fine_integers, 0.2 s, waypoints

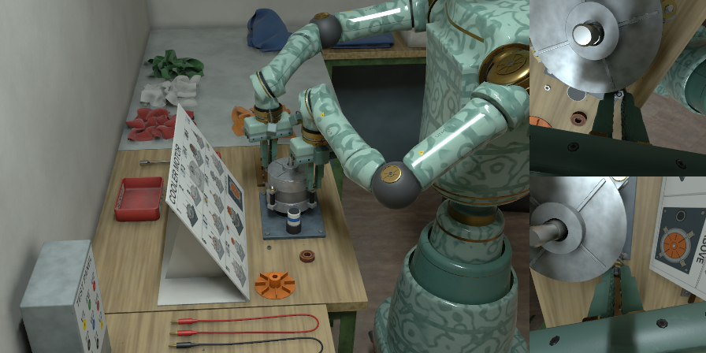R 536 -33 115, -1 1 -100, 97 25 0, 9. L 437 79 116, 1 -1 -100, -97 -25 -1, 10. Base. Camera 633 1358 946, -5 -84 -53, -100 7 -1
53566,-3266,11527,-19158,-24771,-72,911,43682,7855,11565,24797,-19245,240,1042,0,0,0

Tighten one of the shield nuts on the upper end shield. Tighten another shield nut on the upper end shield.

53533,-3249,11472,-19153,-24761,-32,626,43635,7859,11524,24759,-19287,174,723,-8,-9,4
